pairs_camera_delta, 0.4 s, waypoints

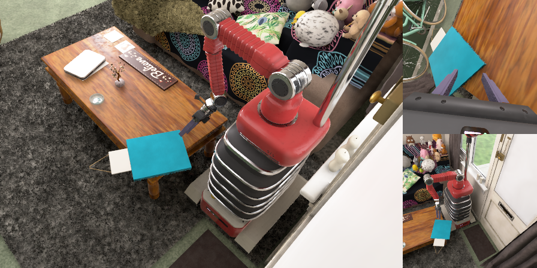R -91 -9 1768, -66 65 38, 34 -19 92, 74. Camera 1871, 7 -60 -80

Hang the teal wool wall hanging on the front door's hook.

position x=+43 y=+50 z=-71 rotation rx=-28.0 ry=-7.1 rz=+1.9 grip=+3
